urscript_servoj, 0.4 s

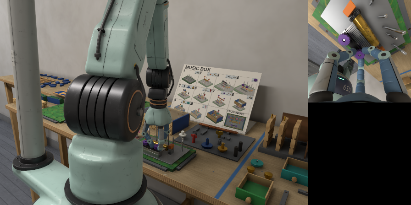R joints -21 26 133 -3 18 94, 327 131 60, 0 1 -100, 35 -94 -1, 18, tips 0 -17 146, 17 5 146, -12 12 146. Torso joints 322. Base. Camera -289 -337 466, 75 59 -30, 62 -78 1
servoj([-0.3705, 0.4453, 2.3218, -0.0528, 0.3138, 1.6321])
rq_move(223)
set_thumb([0.000, -0.017, 0.146])
set_index([0.017, 0.005, 0.146])
set_middle([-0.012, 0.012, 0.146])
set_torso([0.322])
set_base([0.000, 0.000, 0.0000])

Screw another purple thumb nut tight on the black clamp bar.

servoj([-0.3709, 0.4427, 2.3215, -0.0513, 0.3201, 1.9553])
rq_move(249)
set_thumb([0.000, 0.006, 0.134])
set_index([-0.015, -0.002, 0.126])
set_middle([0.008, -0.016, 0.125])
